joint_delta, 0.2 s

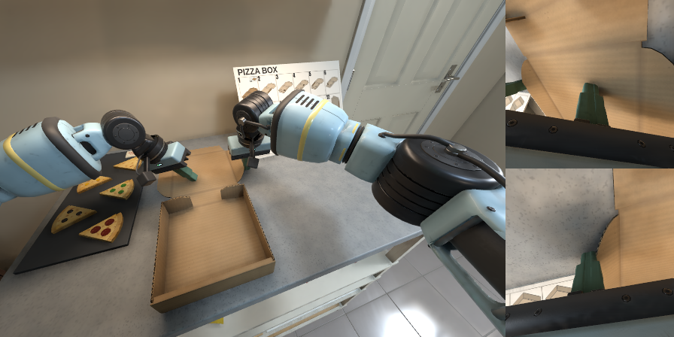R joints 125 0 -88 57 -99 79 -143, 659 43 19, 29 11 -95, -36 93 0, 0. L joints 114 50 -76 97 91 -68 40, 600 202 17, 28 -42 -86, 15 91 -39, 0. Torso joints 329. Base. Head 3 39. Camera 223 3 360, 78 4 -63, 5 -100 0

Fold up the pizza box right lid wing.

R509488507488508507496500 L493496495496497505498501 B500500500 E500500
